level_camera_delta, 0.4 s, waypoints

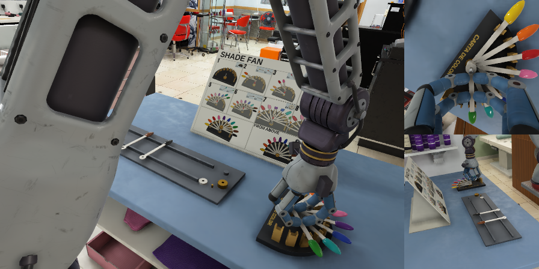R 219 396 394, 0 100 0, 99 0 14, 4, tips 18 -10 130, 18 10 130, -18 10 130, -18 -10 130. Base. Camera 437, 3 48 88, 100 -6 0

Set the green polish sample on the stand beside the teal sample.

R500503500500500500496t500509494i500484488m500485489r500515491
